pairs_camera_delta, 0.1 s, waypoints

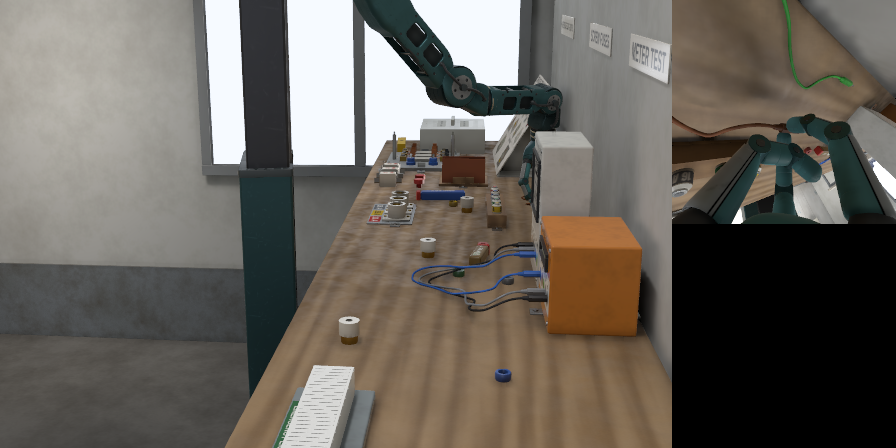R 481 -51 2091, -9 96 -25, -19 -26 -95, 19, tips 0 29 105, 11 6 149, -10 6 149. Base. Camera 1398, -2 -97 -25

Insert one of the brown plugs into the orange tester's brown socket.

position x=+1 y=+1 z=+1 rotation rx=-0.2 ry=+0.0 rz=+0.1 grip=-3 thumb thumb_x=+0 thumb_y=+0 thumb_z=+0 index index_x=-19 index_y=-11 index_z=-14 middle middle_x=+19 middle_y=-11 middle_z=-14 | base forward=+0 left=+0 turn_left=+0.0
